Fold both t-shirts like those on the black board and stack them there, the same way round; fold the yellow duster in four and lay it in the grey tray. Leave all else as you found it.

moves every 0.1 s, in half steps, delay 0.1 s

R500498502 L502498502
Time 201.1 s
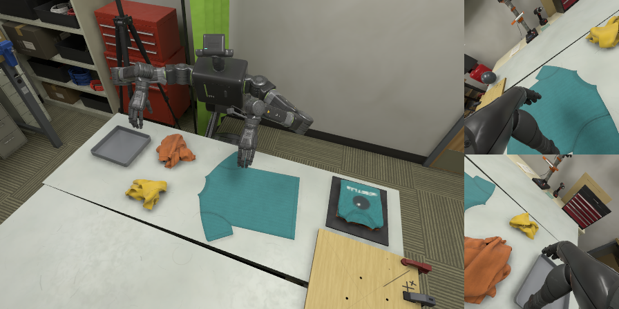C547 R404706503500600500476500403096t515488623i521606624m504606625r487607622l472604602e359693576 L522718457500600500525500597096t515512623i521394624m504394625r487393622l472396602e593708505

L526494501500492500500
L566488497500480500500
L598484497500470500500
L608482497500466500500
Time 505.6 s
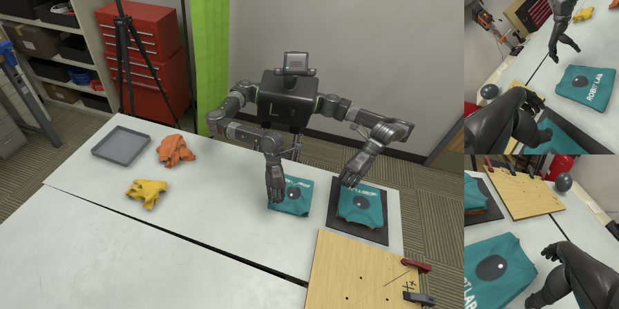C547 R557726417506598517515516402090t515495624i521599625m504599626r488600621l472599605e492692484 L625708420500600500576500565040t515481624i521426626m504426625r487425622l472423609e697694480

hold
hold
R498504500t500503500i500497500m500498500r500497500l500498501 L476514493504500498500
R498512498502498498500t500508500i500492500m500492500r500491500l500493503 L455530484506498496500
R498518496t500511500i500488500m500489500r500488500l500490504 L441544477510498496500
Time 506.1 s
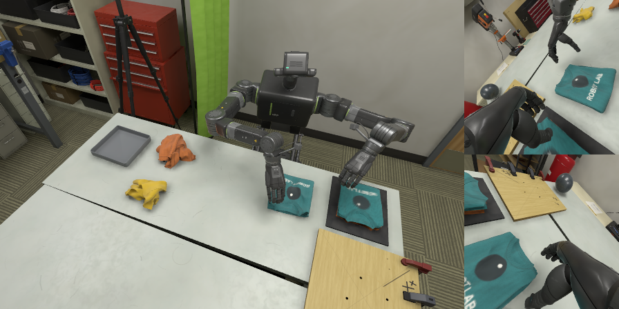C547 R557726417506598516516515402088t515495625i521598626m504599626r488600621l472599605e492692484 L624709419500600501576500566040t515481624i521426626m504426625r487425622l472423609e697694479

R500518496504496498500t500511500i500489500m500489500r500488500l500490503 L441542475510498496500e462504458
R502514496t500511500i500489500m500488500r500488500l500490501 L443542477510500498500e458500458
R502514496502496500500t500511500i500489500m500488500r500488500l500488500 L443538477508500496500
R500516496t500510500i500490500m500489500r500495500l500495500 L443540477508498496500
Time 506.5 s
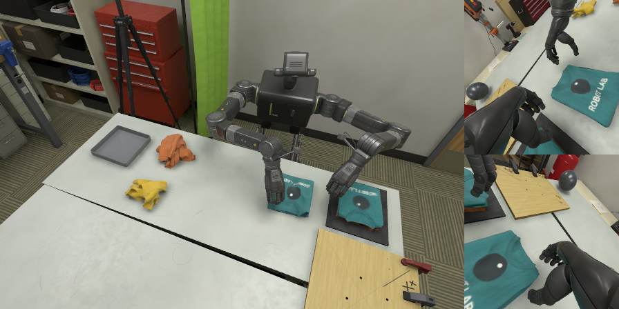C547 R557730416506598519518518403061t515508625i521584626m504585626r488585621l472586609e493695483 L613718415503600508575493566040t515481624i521426626m504426625r487425622l472423609e689694471

R500518498502498498500t500503500i500495500m500494500r500495500l500495500 L441542477508498496500
R498518498502498498500t500502500i500497500r500497500 L443542477508498498500
R500514496502496498500t500499500m500499500 L443542477508498496500
R500514496502496498500t500507499i500495499m500497499 L443540477508498496500
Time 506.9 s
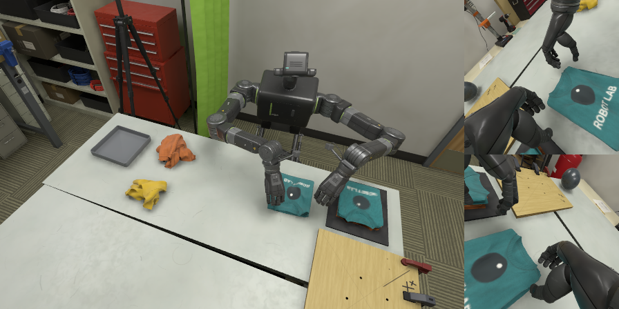C547 R557734415506598520520519404044t515516625i521575626m504575626r488576622l472578609e493697483 L602726410505599514574487566040t515481624i521426626m504426625r487425622l472423609e679696463

R500514496502498498500t500502500i500499500m500499500 L443542477508498496500
R500516496502498498500t500502500i500501500 L443540477508498498500
R500514496502498498500m500501500 L447538479508498498500
R500510500502498500500 L465524488506500498500
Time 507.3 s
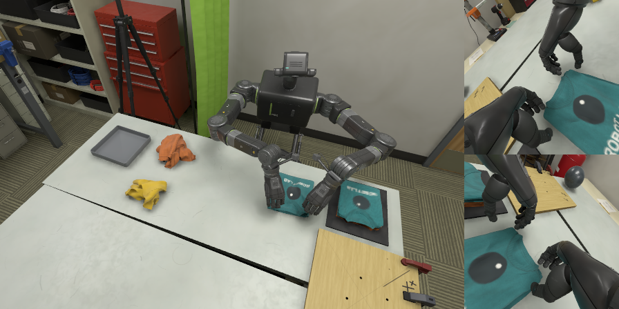C547 R558737413507597522522520404039t515519624i521573625m504574626r488575622l472577609e494699482 L591735405507598521573481566040t515481624i521426626m504426625r487425622l472423609e668698456

hold
L498498502
L500496502
hold
